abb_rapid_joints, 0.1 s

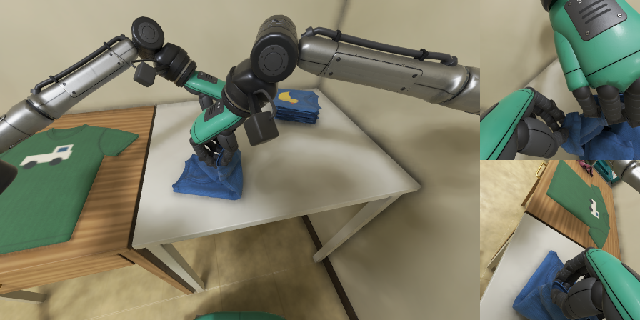R joints 106 33 -82 113 92 -68 -8, 434 37 134, 12 -14 -98, 7 99 -13, 0, tips 17 43 122, 20 59 125, 3 57 125, -13 53 122, -27 55 110. L joints 88 36 -64 87 109 -75 -42, 539 35 134, -5 -14 -99, -2 99 -13, 0, tips 16 -45 122, 21 -60 126, 4 -57 125, -13 -52 121, -27 -54 109. Torso joints 168. Base. Head 0 34. Camera 185 0 408, 68 0 -74, 0 -100 0
T_ROB_R: MoveAbsJ [105.6,32.9,-81.9,112.7,92.5,-68.0,-8.1], vmax, fine, tool0;
T_ROB_R: g_MoveTo 0.1;
T_ROB_R: Set_thumb [16.8,42.8,122.2];
T_ROB_R: Set_index [20.4,58.9,125.4];
T_ROB_R: Set_middle [3.5,57.1,125.3];
T_ROB_R: Set_ring [-12.7,52.6,121.9];
T_ROB_R: Set_little [-27.1,54.6,109.5];
T_ROB_L: MoveAbsJ [88.3,36.1,-63.6,86.6,108.5,-74.7,-41.6], vmax, fine, tool0;
T_ROB_L: g_MoveTo 0.0;
T_ROB_L: Set_thumb [16.4,-44.5,121.9];
T_ROB_L: Set_index [21.4,-59.7,125.8];
T_ROB_L: Set_middle [3.9,-56.6,125.1];
T_ROB_L: Set_ring [-12.6,-52.1,121.5];
T_ROB_L: Set_little [-27.3,-54.2,108.9];
Set_torso [167.6];
Set_base [0.0,0.0,0.0];
Set_head [0.0,34.5];

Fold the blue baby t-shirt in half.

T_ROB_R: MoveAbsJ [106.1,27.0,-83.3,108.3,91.4,-69.6,-6.7], vmax, fine, tool0;
T_ROB_R: g_MoveTo 0.0;
T_ROB_R: Set_thumb [18.0,58.9,115.0];
T_ROB_R: Set_index [20.0,45.9,120.4];
T_ROB_R: Set_middle [4.0,50.5,122.4];
T_ROB_R: Set_ring [-12.7,52.4,121.8];
T_ROB_R: Set_little [-27.0,54.6,109.5];
T_ROB_L: MoveAbsJ [85.7,38.3,-61.9,86.0,110.7,-75.1,-46.2], vmax, fine, tool0;
T_ROB_L: Set_thumb [17.3,-59.4,115.0];
T_ROB_L: Set_index [20.3,-45.6,120.7];
T_ROB_L: Set_middle [4.1,-51.8,122.5];
T_ROB_L: Set_ring [-12.6,-52.0,121.5];
T_ROB_L: Set_little [-27.2,-54.2,108.9];
